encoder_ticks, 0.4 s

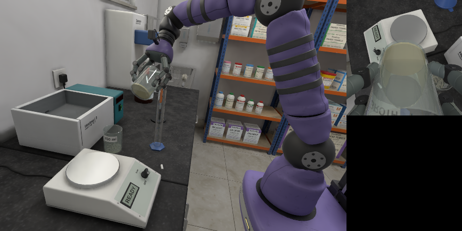R joints 10 23 -27 84 45 91 -25, 535 -100 284, 18 58 -80, 96 -29 0, 55, tips 19 -35 146, 18 36 146, -18 31 146, -18 -33 146. Torso joints 556. Camera 376 477 448, 10 -91 -41, -98 -16 11
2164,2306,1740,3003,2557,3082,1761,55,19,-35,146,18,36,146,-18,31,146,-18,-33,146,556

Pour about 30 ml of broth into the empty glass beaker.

2180,2278,1730,3041,2561,3079,1757,41,18,-12,140,18,4,137,-18,0,136,-18,-2,136,556
